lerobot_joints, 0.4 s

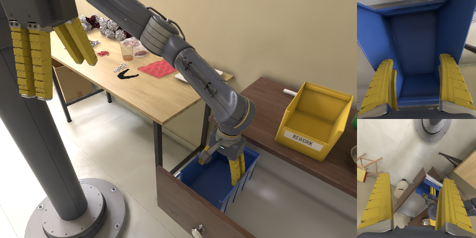R joints 92 35 -82 129 -123 118 -136, 429 -123 1093, 0 0 -100, -18 98 0, 110. L joints 61 6 -73 41 88 -92 133, 720 92 732, -1 0 -100, -95 31 1, 101. Camera 761 -379 1292, -29 73 -62, 92 40 3
{"right_j1.pos": 91.7, "right_j2.pos": 35.1, "right_j3.pos": -82.0, "right_j4.pos": 128.7, "right_j5.pos": -123.2, "right_j6.pos": 118.4, "right_j7.pos": -136.2, "right_grip.pos": 100, "left_j1.pos": 60.7, "left_j2.pos": 5.9, "left_j3.pos": -72.9, "left_j4.pos": 40.7, "left_j5.pos": 88.3, "left_j6.pos": -91.6, "left_j7.pos": 133.2, "left_grip.pos": 91}

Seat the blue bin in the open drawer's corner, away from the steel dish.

{"right_j1.pos": 91.7, "right_j2.pos": 35.1, "right_j3.pos": -81.9, "right_j4.pos": 128.7, "right_j5.pos": -123.2, "right_j6.pos": 118.4, "right_j7.pos": -136.2, "right_grip.pos": 100, "left_j1.pos": 58.5, "left_j2.pos": 3.0, "left_j3.pos": -72.8, "left_j4.pos": 33.7, "left_j5.pos": 84.7, "left_j6.pos": -85.5, "left_j7.pos": 127.7, "left_grip.pos": 97}
